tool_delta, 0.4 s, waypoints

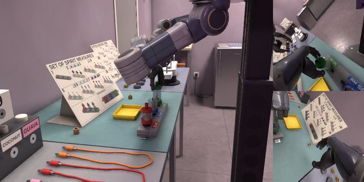R 52 264 1413, 0 100 0, -94 0 -35, 53, tips 15 13 124, 24 80 125, 6 81 125, -10 40 66, -22 39 59. L 83 322 1163, 0 100 -1, -52 -1 -86, 53, tips 14 -13 125, 24 -80 126, 6 -81 126, -10 -41 63, -21 -40 58. Base. Camera 447, -1 28 96, 100 4 0

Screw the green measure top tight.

R501500500500500500501t500499500i500501500m500500500r500500500l501500500 L501500499501500426501t500500500i500500500m500500500r500501502l500501502 B500500500
